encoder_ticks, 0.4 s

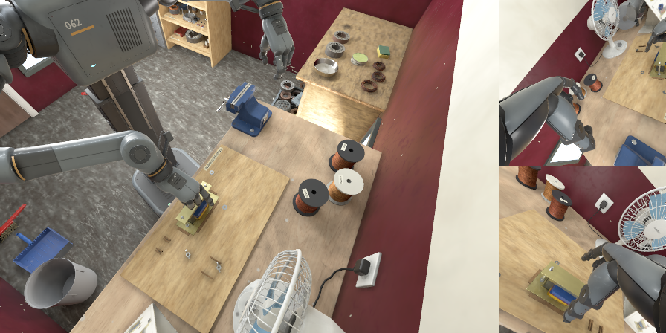R joints 49 62 -71 121 32 -60 67, 549 -104 134, -1 0 -100, 96 27 -1, 71, tips 17 -13 122, 29 105 124, 6 44 75, -13 40 66. L joints 4 74 12 136 72 -80 30, 483 296 335, 0 0 -100, -97 26 0, 35, tips 17 -11 112, 27 -82 114, 6 -44 75, -13 -40 67. Torso joints 788. Camera 840 -206 790, -32 40 -86, 72 69 5
2604,2749,1242,3419,2408,1369,2809,71,17,-13,122,29,105,124,6,44,75,-13,40,66,2097,2896,2183,3600,2867,1134,2385,35,17,-11,112,27,-82,114,6,-44,75,-13,-40,67,788

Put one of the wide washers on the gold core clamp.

2598,2718,1231,3423,2379,1348,2827,44,17,6,119,28,88,123,6,44,75,-13,40,66,2097,2895,2184,3600,2867,1134,2385,35,17,-12,112,27,-81,113,6,-44,75,-13,-40,67,788
